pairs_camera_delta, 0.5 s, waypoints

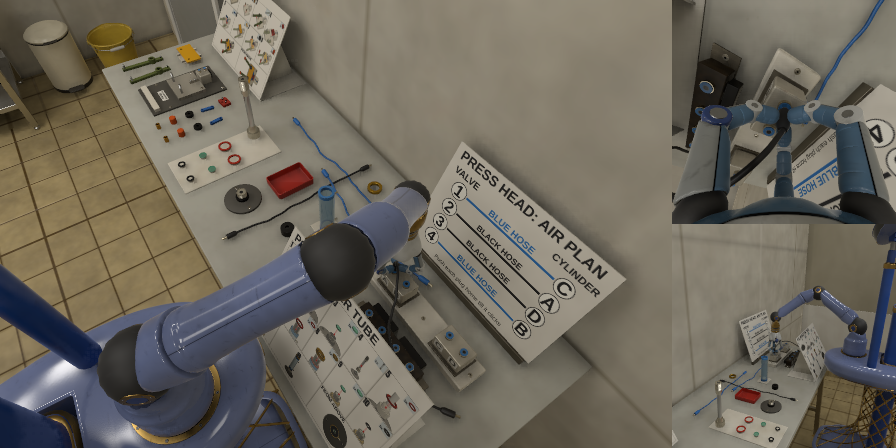R 141 102 1020, 0 59 81, 83 -45 33, 12, tips 0 -15 133, 12 7 133, -12 7 134. Base. Camera 982, 0 -59 -81

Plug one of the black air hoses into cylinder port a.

position x=+0 y=+4 z=+7 grip=-12 thumb thumb_x=+0 thumb_y=+12 thumb_z=-10 index index_x=-17 index_y=-9 index_z=-15 middle middle_x=+16 middle_y=-9 middle_z=-15 | base forward=+0 left=-1 turn_left=+0.0
